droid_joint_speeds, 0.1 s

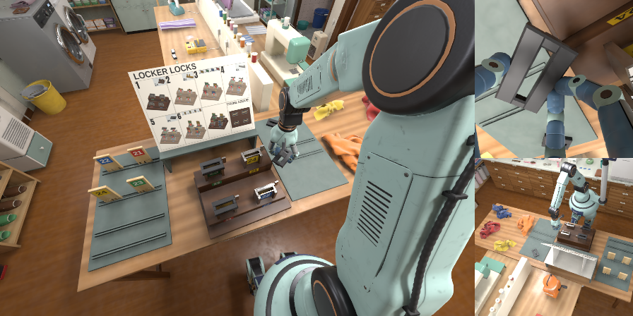R joints 2 19 115 0 39 -43, 424 -14 147, 0 -1 -100, 74 67 0, 32, tips 0 -54 149, 6 6 146, -7 6 146. Torso joints 280. Base. Camera 42 200 715, 55 -8 -83, -14 -99 0

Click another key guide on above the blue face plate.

[-0.29, -0.44, 0.62, 0.04, -0.21, 1.08, 0.88, 0.000, 0.000, 0.000, 0.000, 0.000, 0.000, 0.000, 0.000, 0.000, 0.000, 0.000, 0.000, 0.00]
